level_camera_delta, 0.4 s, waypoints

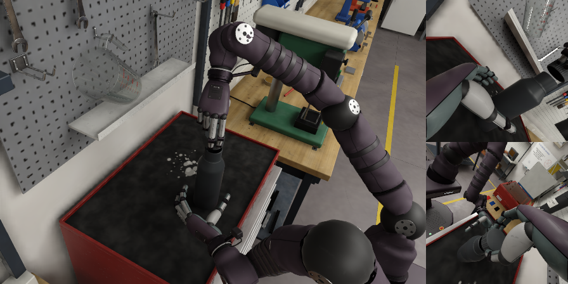R 73 550 672, 0 100 -1, -12 -1 -99, 46, tips 15 11 140, 24 72 140, 6 74 140, -10 37 58, -23 35 52. L 66 720 613, 12 -1 99, 99 0 -12, 111, tips 15 20 139, 21 -106 141, 4 -107 141, -12 -107 136, -28 -108 120. Camera 826, 8 65 76, 99 -12 0

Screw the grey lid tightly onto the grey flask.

R500500500500500500485t502527495i498487497m500486496r500500500l500499500 L506500549499501501490t500495501i500506500m500507500r500507500l500505501
